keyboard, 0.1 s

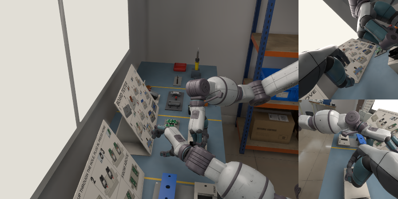R 241 800 1016, 29 95 -12, -50 5 -87, 0, tips 24 48 134, 28 66 136, 9 55 79. L 48 771 982, -51 70 49, 30 68 -67, 57, tips 21 -19 153, 30 -97 155, 5 -97 154. Base. Camera 1660, 0 49 87, 100 0 0

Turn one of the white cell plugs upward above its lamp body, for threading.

R> a1 r1 k1 l4
